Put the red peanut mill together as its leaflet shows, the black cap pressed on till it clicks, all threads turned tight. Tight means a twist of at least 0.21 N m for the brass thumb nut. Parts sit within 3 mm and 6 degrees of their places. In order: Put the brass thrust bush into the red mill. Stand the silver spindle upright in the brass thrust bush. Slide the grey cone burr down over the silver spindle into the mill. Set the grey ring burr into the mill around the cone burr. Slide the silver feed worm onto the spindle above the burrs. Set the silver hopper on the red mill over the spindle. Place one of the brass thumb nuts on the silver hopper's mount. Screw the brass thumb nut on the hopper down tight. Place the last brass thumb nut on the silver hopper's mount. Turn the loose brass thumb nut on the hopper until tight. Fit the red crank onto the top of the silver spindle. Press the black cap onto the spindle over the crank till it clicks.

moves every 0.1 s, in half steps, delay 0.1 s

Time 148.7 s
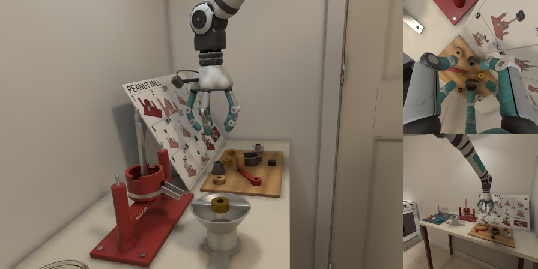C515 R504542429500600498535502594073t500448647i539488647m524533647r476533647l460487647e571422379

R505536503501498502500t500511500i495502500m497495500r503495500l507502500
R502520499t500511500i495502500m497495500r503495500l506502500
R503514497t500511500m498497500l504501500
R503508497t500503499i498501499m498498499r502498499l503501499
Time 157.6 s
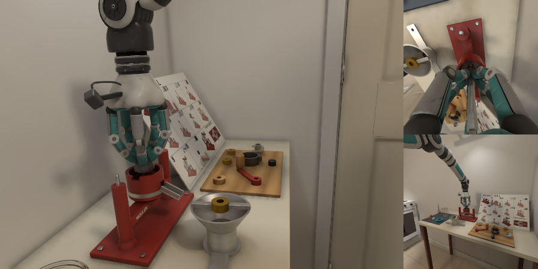C515 R468542378499600500484500599019t500483647i517495646m510515647r490515646l484496647e554428354

hold
Rt500506497i491504496m492489494r505494497l511504494
R502494499t500502499i497501499m497496498r502498499l504501498
Rt500499500i501500500m500501500r500501500l499500500
R503490500
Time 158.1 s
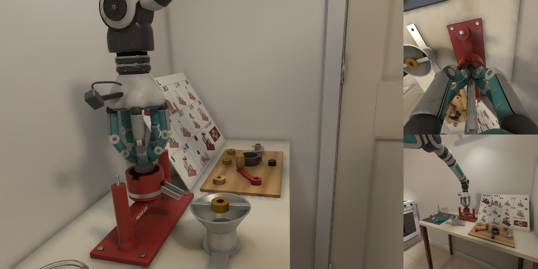C515 R468541378499600500484500599020t500483647i517495647m510516647r489516647l483496647e554428354

R503474500m500500499r500500499
R503454500t500499499i501500499m500500499r499501499l500500499
R503440500t500497500i503499500m502502500r498502500l497499500
R503436500t500493500i506497500m505505500r496505500l493497500
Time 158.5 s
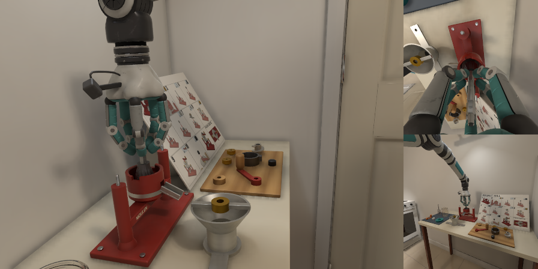C515 R468536378499600500484500599022t500482647i518495647m510516647r489516646l482496647e556425354

R502434499t500491500i509496500m506507500r494507500l491496500
R503434500t500489500i510496500m507508500r493509500l490496500
R508438506t500489500i511496500m507509500r492510500l489496500
R517444517t500489500i511496500m507509500r493510500l489496500
